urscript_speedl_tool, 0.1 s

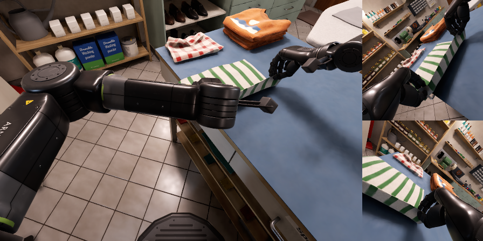R 318 387 462, -8 98 19, -39 -21 90, 1, tips 17 41 123, 21 57 125, 4 57 124, -12 53 122, -27 55 109. L 85 395 337, 1 98 21, -6 21 -98, 0, tips 16 -43 122, 21 -57 126, 4 -56 124, -12 -52 122, -27 -54 109. Base. Head 0 49. Camera 1305, 0 81 58, 100 0 0

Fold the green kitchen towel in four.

speedl(in_tool([-0.003, -0.062, 0.044, 0.10, 0.01, 0.00]), a=5) # right
rq_move(255) # right
set_thumb([0.000, 0.000, 0.000]) # right
set_index([0.000, 0.000, 0.000]) # right
set_middle([0.000, 0.000, 0.000]) # right
set_ring([0.000, 0.000, 0.000]) # right
set_little([0.000, 0.000, 0.000]) # right
speedl(in_tool([0.028, 0.054, 0.035, -0.07, 0.00, 0.01]), a=5) # left
rq_move(254) # left
set_thumb([0.000, 0.000, 0.000]) # left
set_index([0.000, 0.000, 0.000]) # left
set_middle([0.000, 0.000, 0.000]) # left
set_ring([0.000, 0.000, 0.000]) # left
set_little([0.000, 0.000, 0.000]) # left
set_base([0.000, 0.000, 0.00])
set_head([0.00, 0.00])
